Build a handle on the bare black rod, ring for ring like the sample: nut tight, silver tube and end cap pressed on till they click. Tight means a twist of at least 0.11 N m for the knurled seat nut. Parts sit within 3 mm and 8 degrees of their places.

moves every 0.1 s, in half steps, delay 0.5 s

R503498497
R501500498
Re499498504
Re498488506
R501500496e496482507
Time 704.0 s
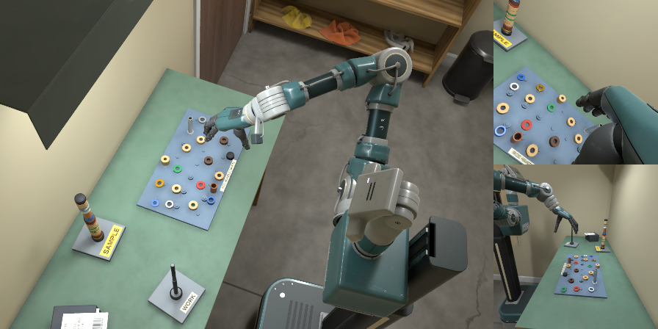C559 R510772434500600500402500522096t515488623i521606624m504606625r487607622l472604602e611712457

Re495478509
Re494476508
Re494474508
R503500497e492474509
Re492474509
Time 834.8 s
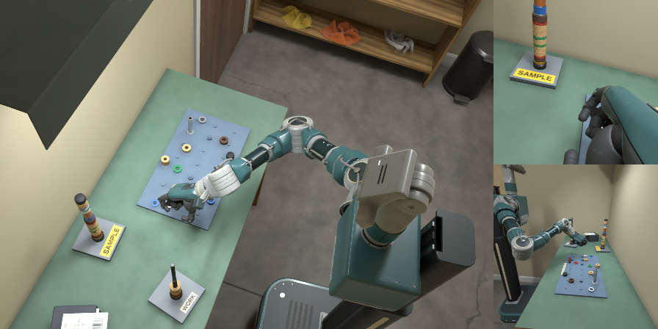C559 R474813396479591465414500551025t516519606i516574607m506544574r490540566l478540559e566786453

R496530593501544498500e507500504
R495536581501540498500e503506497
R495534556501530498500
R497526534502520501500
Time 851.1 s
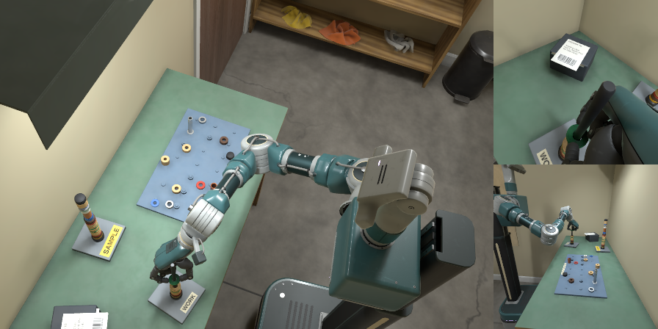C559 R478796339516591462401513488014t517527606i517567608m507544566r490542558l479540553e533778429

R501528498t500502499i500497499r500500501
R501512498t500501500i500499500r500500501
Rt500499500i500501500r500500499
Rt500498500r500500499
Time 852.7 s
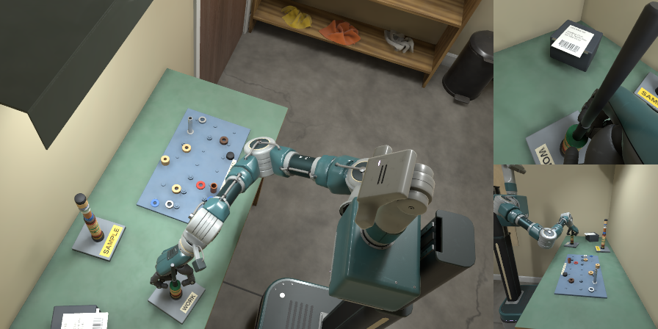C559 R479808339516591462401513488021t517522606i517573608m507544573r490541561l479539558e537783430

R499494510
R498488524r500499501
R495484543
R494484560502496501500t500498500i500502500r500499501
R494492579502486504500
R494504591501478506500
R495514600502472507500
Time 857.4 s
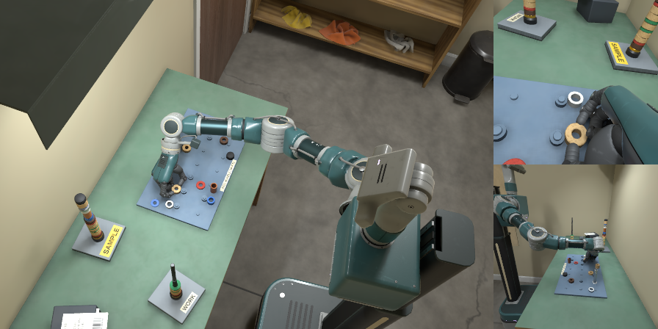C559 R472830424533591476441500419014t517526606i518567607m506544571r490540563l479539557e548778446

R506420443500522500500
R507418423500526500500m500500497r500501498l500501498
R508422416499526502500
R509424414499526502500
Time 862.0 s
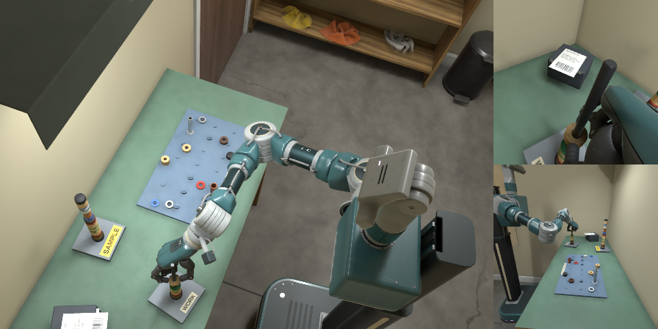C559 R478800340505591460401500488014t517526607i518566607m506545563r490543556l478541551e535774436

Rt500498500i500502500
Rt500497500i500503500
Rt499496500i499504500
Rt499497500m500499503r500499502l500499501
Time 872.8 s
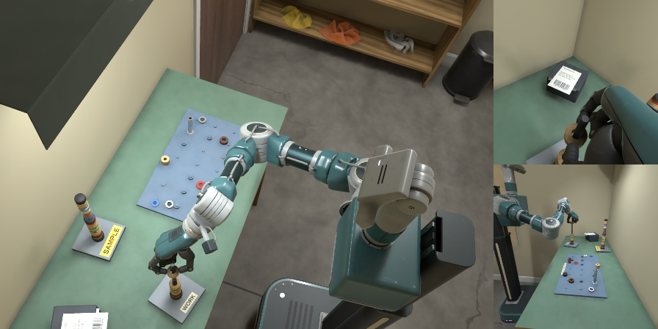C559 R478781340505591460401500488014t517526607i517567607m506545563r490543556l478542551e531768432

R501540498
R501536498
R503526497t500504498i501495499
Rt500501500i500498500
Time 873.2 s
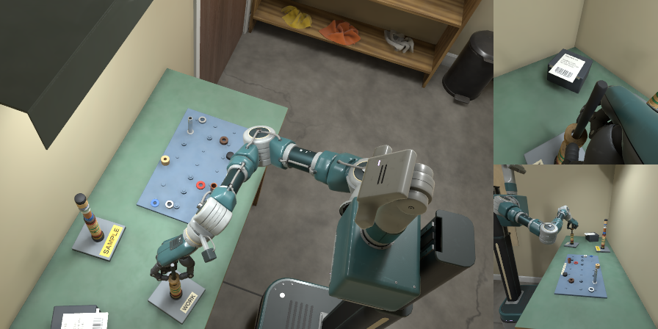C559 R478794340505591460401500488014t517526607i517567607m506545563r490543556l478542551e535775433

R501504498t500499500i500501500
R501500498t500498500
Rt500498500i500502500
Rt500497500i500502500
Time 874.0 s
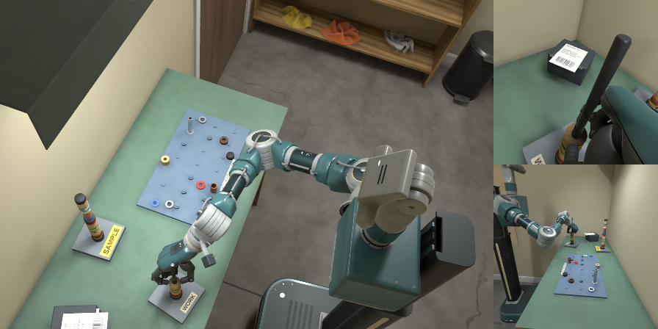C559 R478803340505591460401500488016t517525607i517568608m506545563r490543556l478542551e538780434

Rr500499503l501498506
Rt500501500m500501504r500500502
Rm500500502r500500502
Rm500500502r500500502l500500502
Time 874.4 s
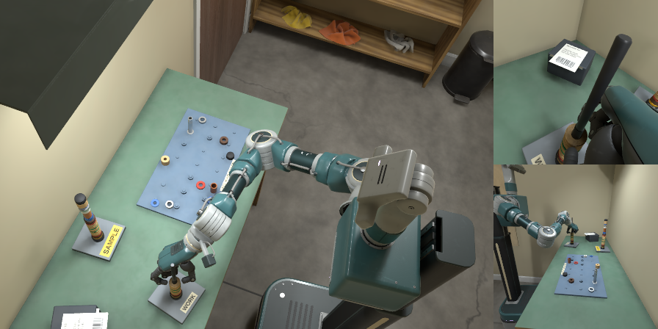C559 R478803340505591460401500488022t517521607i517572608m506544565r490542557l478541552e538780434

Rr500500502
R501498498r500500502
R499492510r500500502
R498486527t500498500i500502500
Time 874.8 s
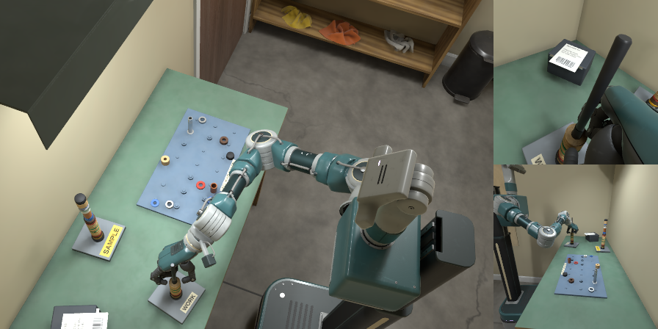C559 R478803340505591460401500488021t516521607i517572608m506543573r490541562l479539558e538780434

R496484549500498500500r500499501
R498486568500496500500r500499501
R506498586500488500500
R516516597503482500500
R521526603503478500500e573478572
R522528605502474501500
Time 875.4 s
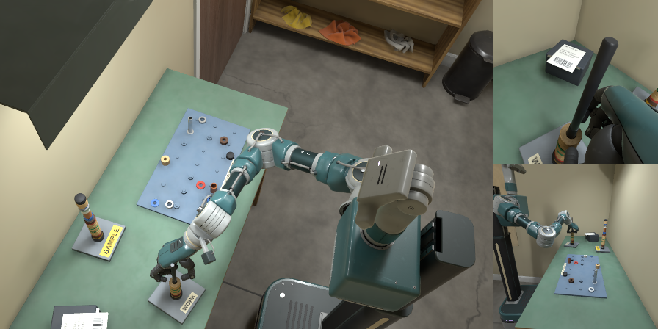C559 R478801342505591460401500488021t516522607i517573608m506543574r490541565l478539559e539779436

R522526605502474501500
R521526603502476501500
R521528603504476501500
R522528605504474501500
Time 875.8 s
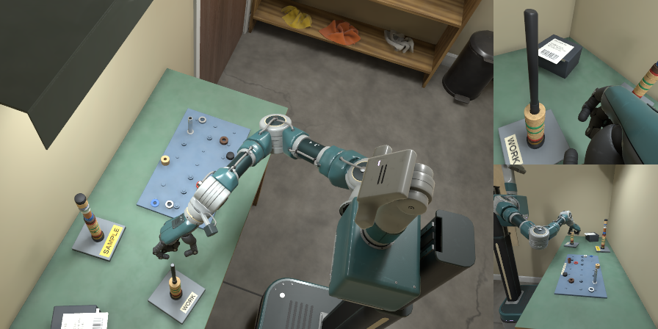C559 R479801360508592461402500481024t516520607i517574608m506543574r490540566l478539559e549776448

R522528605503474500500
R522526605502474501500
R523530603502474501500
R523532600504474501500
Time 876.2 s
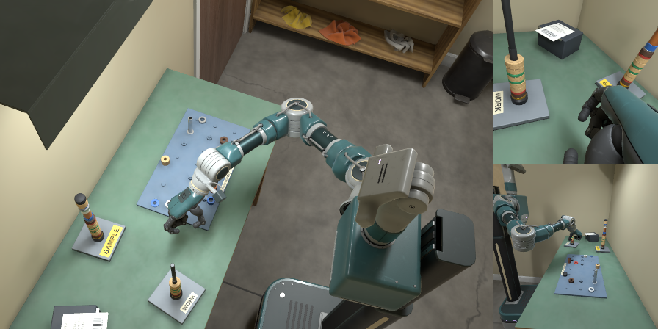C559 R484807382514592464407499464024t516520607i517574608m506543574r490540566l478539559e564772460

R521540593504476501500
R519544581503478500500
R514538561503482500500
R509528536502488501500
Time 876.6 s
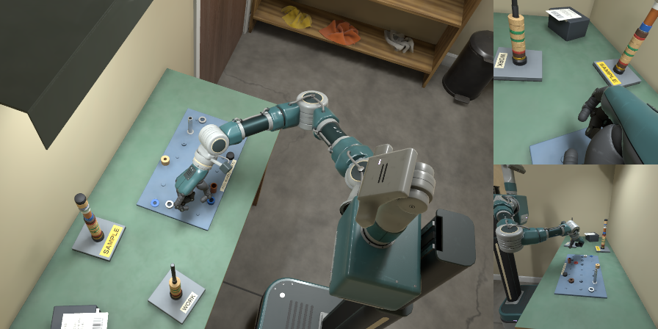C559 R489813405519593468415500447024t516520607i517574608m506543574r490540566l478539559e575769465

R506514515502494501500
R503504503
hold
hold
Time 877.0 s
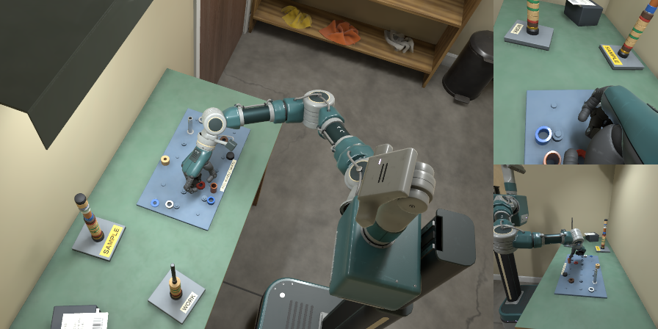C559 R493821425523594474425500434024t516520607i517574608m506543574r490540566l478539559e579770466

R494506495e490496499
R488514493e484504494
R486520491
R489524491t500503500i500497500
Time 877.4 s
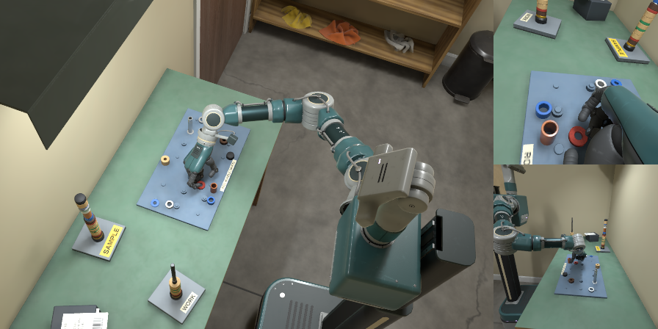C559 R495825430524594475429500429024t516520607i517574608m506543574r490540566l478539559e579771465

R494524495t501509500i501491500
R498520496t500504500i500499500
R501510498t500503499i500498499m500500498r500500499l501500499
Rt500495500i501496500m500501500r500501500l501500501
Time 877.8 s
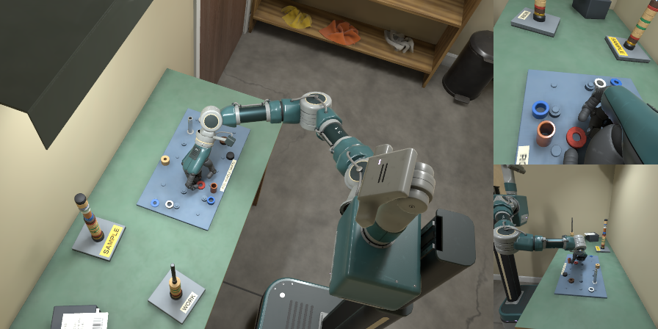C559 R493827429524594475429500430024t516520607i517574608m506543574r490540566l478539559e577771465

hold
Rm500500501r500500501l500500501
Rt500501500i500500499
Rt500505499i500498498m500499498r500500498l500500498
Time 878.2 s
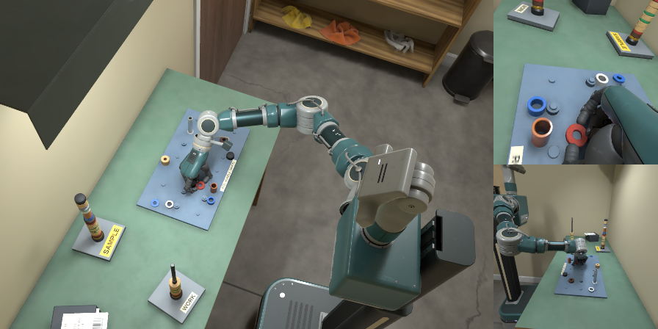C559 R491831429524594475429500430016t517526606i517569608m506543574r490540566l478539559e575774463

Rt500508499i500495498m500500497r500500497
Rt500506499m500500497r500500497l501500497
Rt500506499i501494498m500500497r500500497
R503490497i501493497m500500497r500500497l501501497
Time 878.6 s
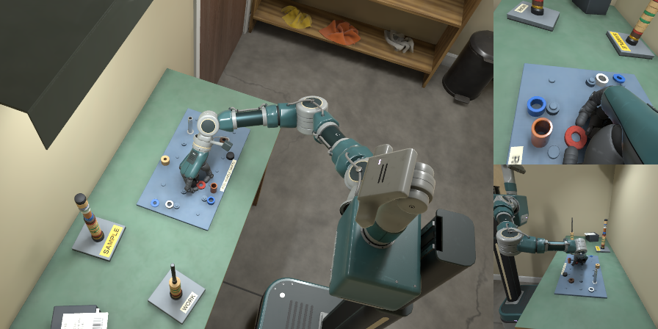C559 R491831429524594476429500430017t517522606i518565608m506544574r490540566l479539560e575774463

R503478497m500500497r500500497
R500460497500504500500t499504498i501494498m500500497r500500497l500500498
R499446494500508500500t499502499i501496499m500500497r500500497l500500498
R498432475500512500500r500501498
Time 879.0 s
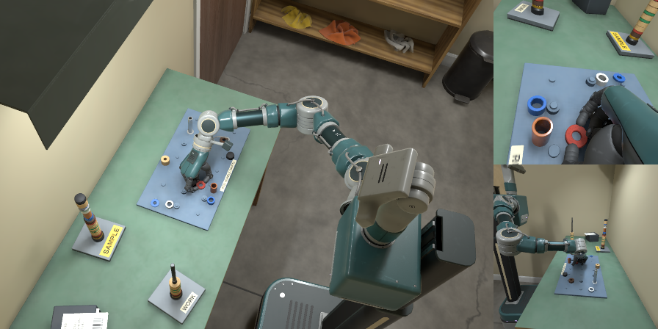C559 R491831429524594476429500430014t518525606i517566607m506544571r490540563l479539557e575774463

R494424451500516500500m500501499l500501499
R489422429500518500500l500501500
R488426417500518500500m500500501e489478504
R488430414500518500500t500502498r499501500
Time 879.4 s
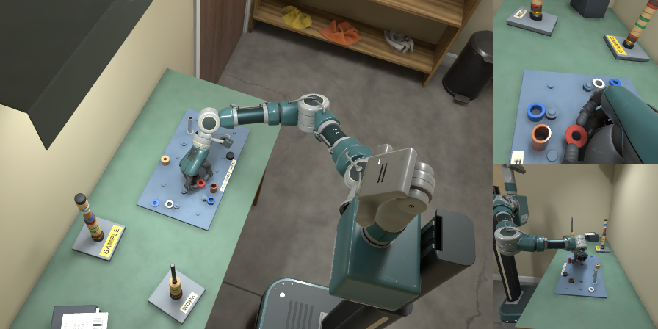C559 R491826429524594475428500431014t518526607i517566608m506544567r490540560l479540554e576772464

R490432416500520500500
R490430416500520500500
R488430414500518500500m500500499
R488430414499518502500t500503498i501494497l500500499
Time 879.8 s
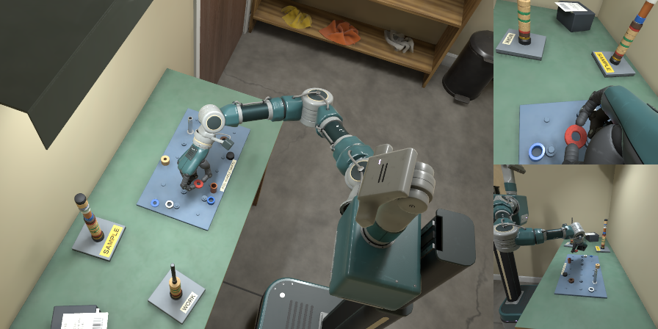C559 R489811418521594473420500440014t517526607i518566608m506544566r491541558l479541553e577768466

R488432414499520502500t500504498m500501498r500501498l500501499
R490430416500520500500i501493497m500501498l500501498
R491430414500518500500i500494498m500501498r500501498e437470473
R489432413500518500500i501493497e433466468
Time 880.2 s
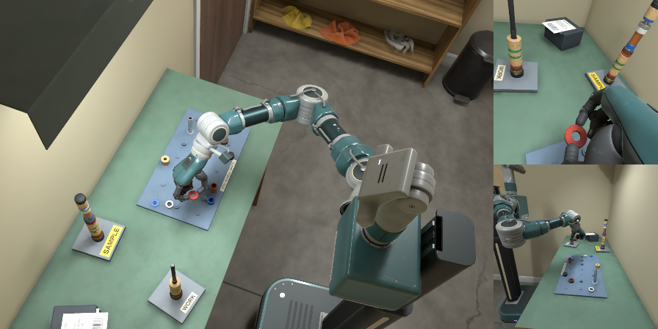C559 R486796401517594470413501451014t517526607i518566608m506544567r490542559l479541553e571764465

R488432414500520500500i501494498m500500499e430468459
R488438409500520500500i501493497e426472448
R487448406502518501500t499504498i501494498
R489462404502518501500t499503498
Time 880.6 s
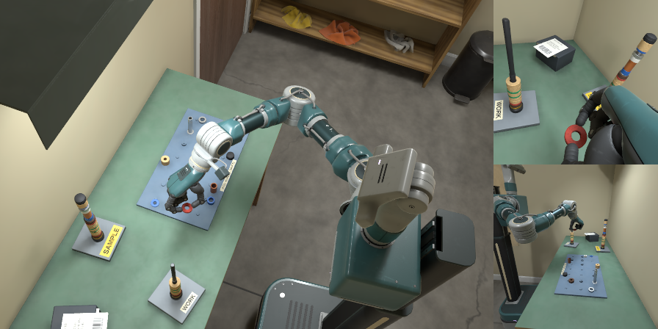C559 R483782383513594468407500463014t518526607i518566608m506545564r490543557l478542552e560761461

R489476410500518500500t499501498i501496498m500500501
R492488428499514502500m500499502r500499501l501499501
R496496452500508500500m500499503r500499502l501499502
R499498476
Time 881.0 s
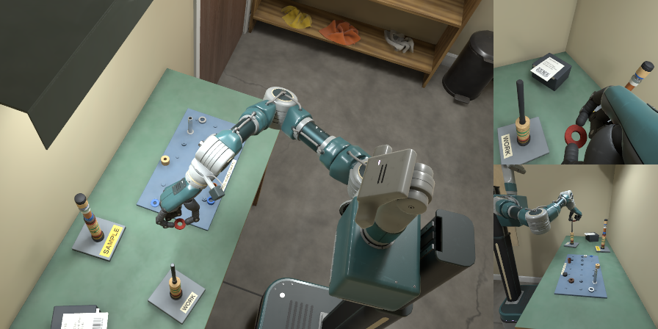C559 R480769365508594467403500477015t518526607i517566608m506545563r490543556l478542551e545754453

hold
hold
hold
R503500487500500497500
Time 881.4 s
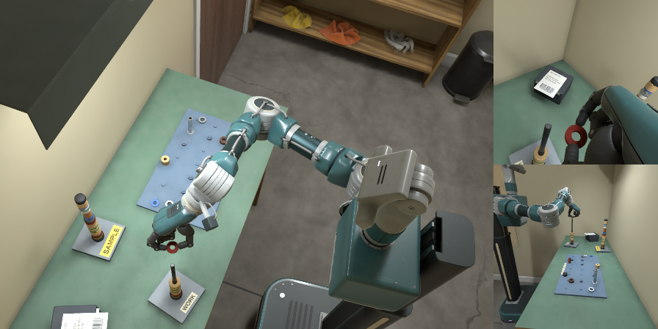C559 R477764348504594466401500487015t517525606i518566608m506544565r490542557l478541552e532750440

R503502474499500492500
R505502463499500486500
R506502461499500486500
R505508473499500492500
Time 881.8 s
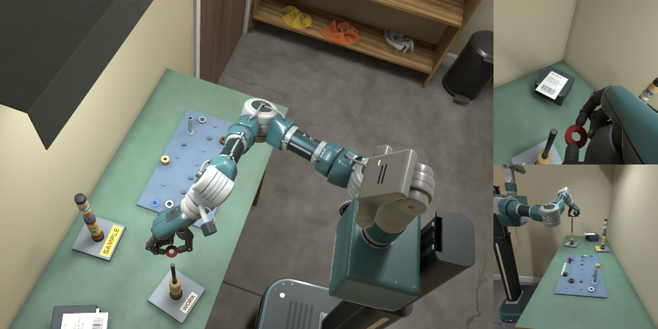C559 R477764347505594466401501488014t517525606i518566608m506544566r490542558l479541553e530749437

R503514487
R503518497
R501522498500500500500
R501536498
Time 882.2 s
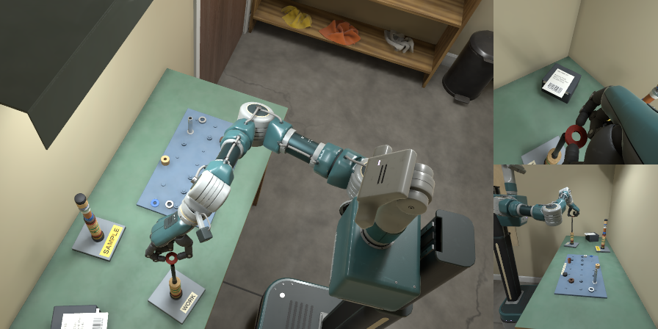C559 R478765342511593465401508488014t517525606i518566608m506544566r490542558l479541553e527749434

R503550497498500499500e509524511
R503562497
R501570498
R501574498
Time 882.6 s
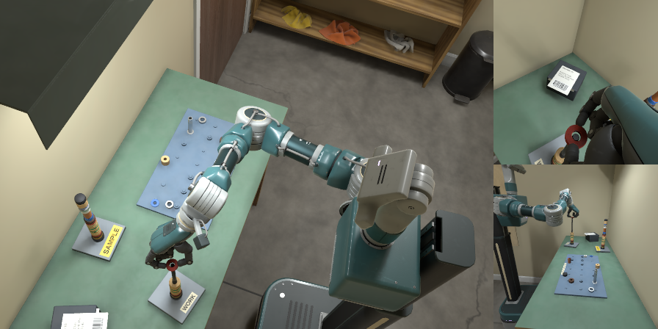C559 R478768339514593465401510488014t517525606i518566608m506544566r490542558l479541553e526750431

R501572498
R503558497
R503542497
R501520498
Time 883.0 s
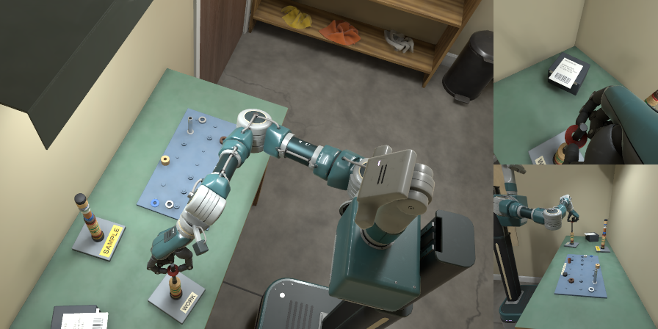C559 R478779339514592464401511488014t517525606i518566608m506544566r490542558l479541553e527755433

R501506498
hold
hold
R501504498
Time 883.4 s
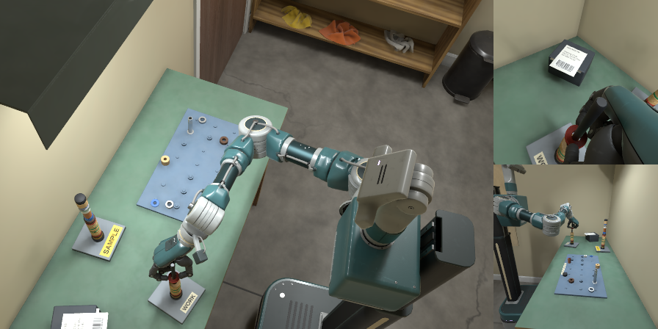C559 R478792339514592464401511488014t517525606i518566608m506544566r490542558l479541553e530764433

R501508498
R501512498
R503512497
hold
hold
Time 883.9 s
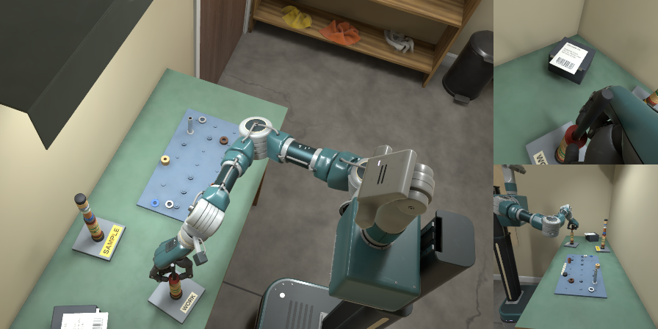C559 R478794340514592464401511488014t517525606i518566608m506544566r490542558l479541553e530765433

hold
R501508498
R501516498
R501520498
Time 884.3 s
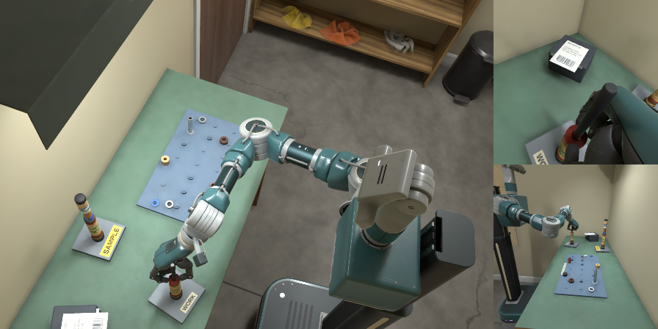C559 R478796340514592464401511488014t517525606i518566608m506544566r490542558l479541553e531766433

R501516498t500501500i500497499r500500501l500500501
Ri500499500r500500501
Rt500499500i500501500r500500499l500500499
Rt500498499i500502500r500500499l500500499
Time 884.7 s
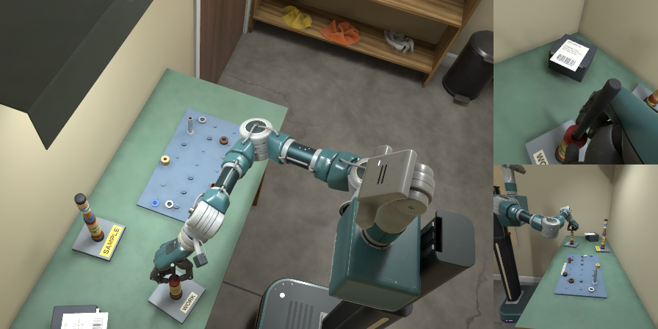C559 R478798340514592464401511488014t517525606i518566608m506544566r490542558l479541553e531767433

Rt500497500i500502500
Rt499496500i499505500m500500501r500500501l500500501
Rt499498500i499505500m500500504r500498503l500500503
Rm500500506r500497504
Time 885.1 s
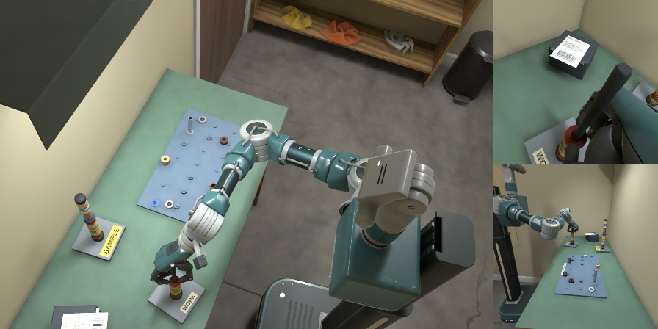C559 R478800340514592464401511488014t517525607i518566608m506544566r490542559l478541554e532769434

Rm500500506l500500503
Rr500500502
Rm500500502r500500502l500500502
hold
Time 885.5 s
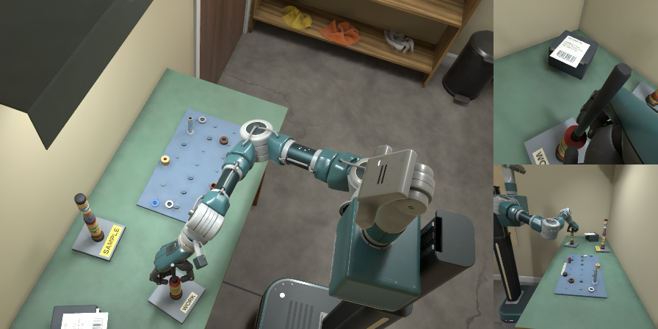C559 R478800340514592464401511488020t517522606i517570608m506544567r490542559l478541553e532769434

Rr500500502
R501500498r500501502l501498502
R499494510r500501502
R498488524t500498500i500502499
R497482547e520482538
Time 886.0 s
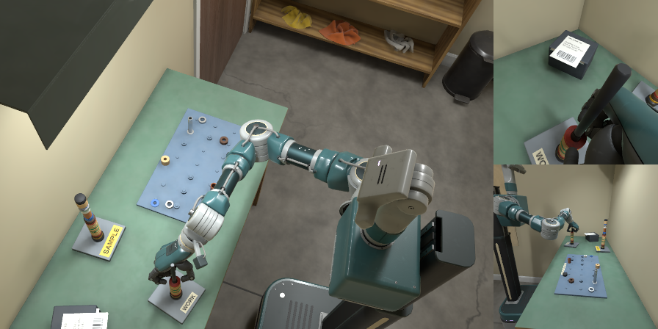C559 R478800340514592464401511488022t516521606i517572608m506544574r490539563l478541557e532769434

R499482564i500501500
R509494583500502503500
R523508595501502506500
R530516601501504506500
R532516602501504506500
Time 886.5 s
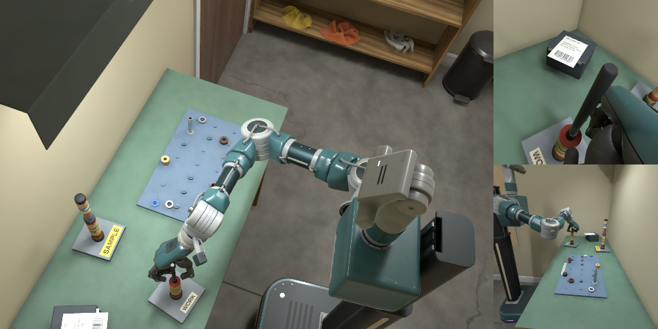C559 R478799342514592464401510488022t516521606i517573608m506544574r490540566l479539560e533768435

R532518602502504504500e591488566
R531516604502502504500e595480561
R531516604502502507500e599478554
R532518602502504507500e599478546
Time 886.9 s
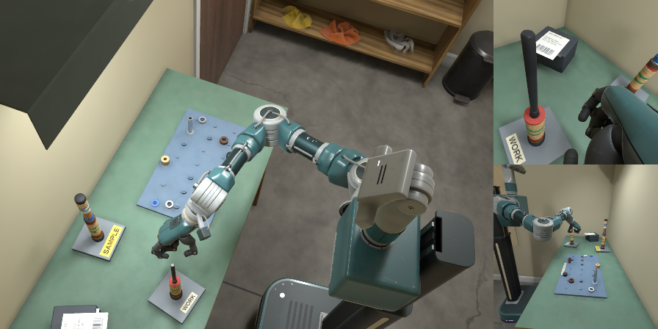C559 R479798359512593464401508489024t516520606i517574608m506544574r490540566l479539560e543766448

R532518602501504506500e599474538
R532518602501504506500
R531516604501504506500
R532518602501504506500
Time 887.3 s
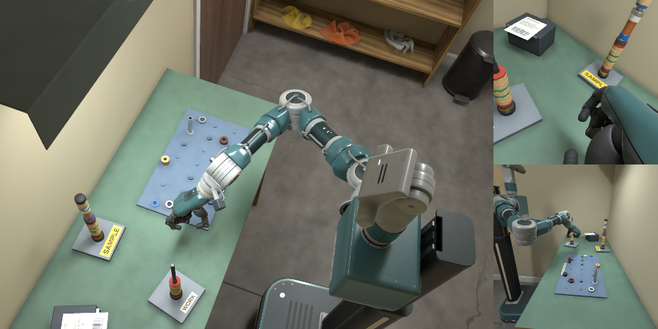C559 R486802381507593465400505492024t516520606i517574608m506544574r490540566l479539560e562764462

R532516602502504507500
R532516602
R531516604502504504500
R529518602502504507500
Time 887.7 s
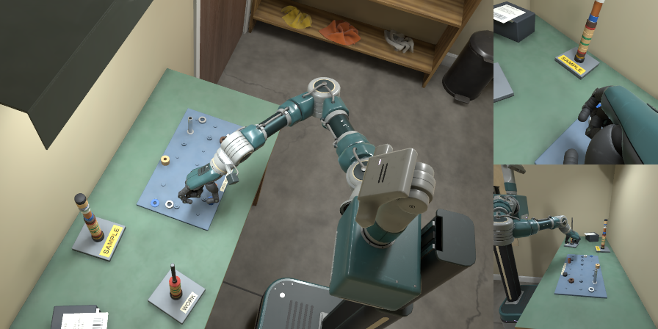C559 R492805403501594465400500494024t516520606i517574608m506544574r490540566l479539560e583759470

R532518602502504507500
R532518602502504507500
R532520602
R532524599501502506500
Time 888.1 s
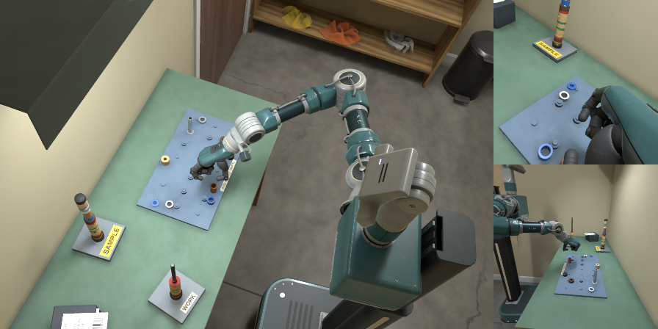C559 R499809425497594466400495497024t516520606i517574608m506544574r490540566l479539560e600751472

R528532591502504507500
R526538579502504507500
R521536556502502504500
R512526536
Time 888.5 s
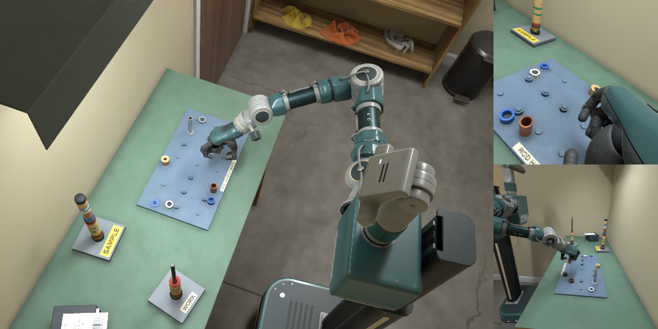C559 R505813447491594467400491500024t516520606i517574608m506544574r490540566l479539560e611745472

R506514515502500501500
hold
hold
hold
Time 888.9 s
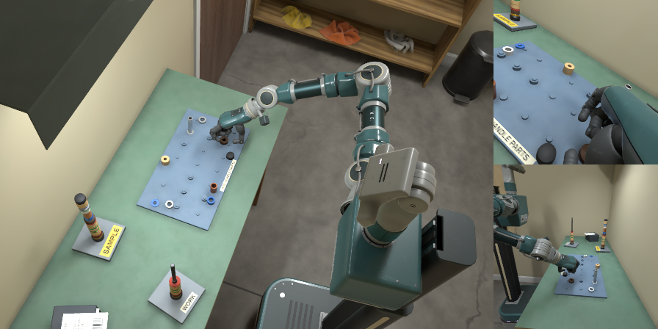C559 R511819467486594468401486502024t516520606i517574608m506544574r490540566l479539560e614743471

hold
hold
R499496494
hold
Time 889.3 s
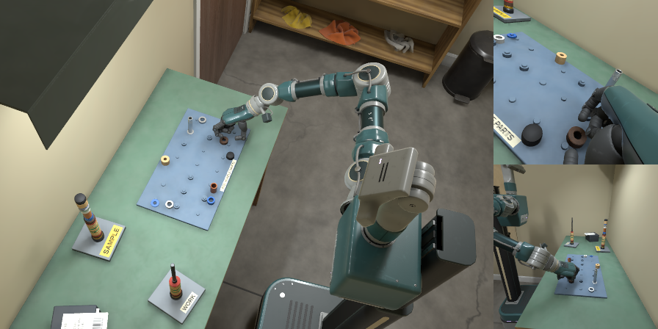C559 R512823472485594468401485503024t516520606i517574608m506544574r490540566l479539560e613744472

hold
hold
R497500500498500496500
R493502502495500491500
R490504502492500488500
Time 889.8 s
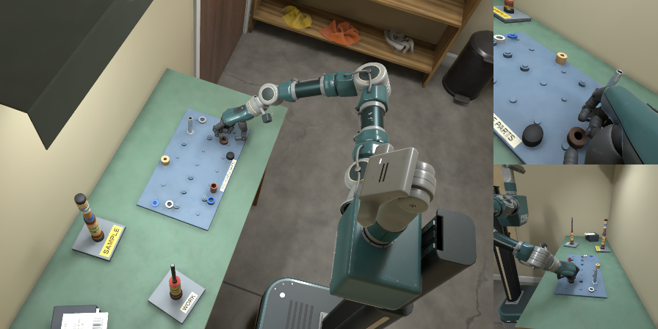C559 R512823472485594469401485502024t516520606i517574608m506544574r490540566l479539560e613744472

R489506504490500487500
R489508504492500485500
R490510502493500486500t500502500i500497500
R493516499495500491500t501508500i501495500
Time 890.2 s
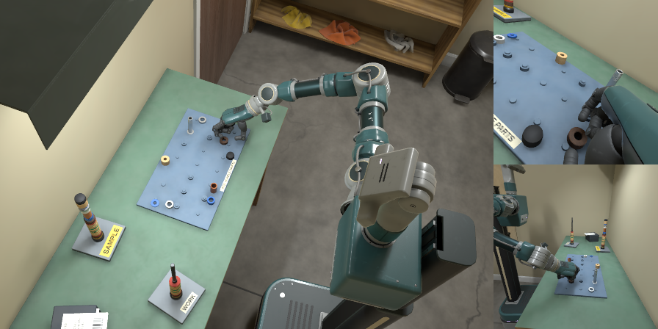C559 R512823472487594468401487503024t516520606i517574608m506544574r490540566l479539560e613744472

R498518499t501510500
R501514498t501504500i501495500
Ri500495500
hold
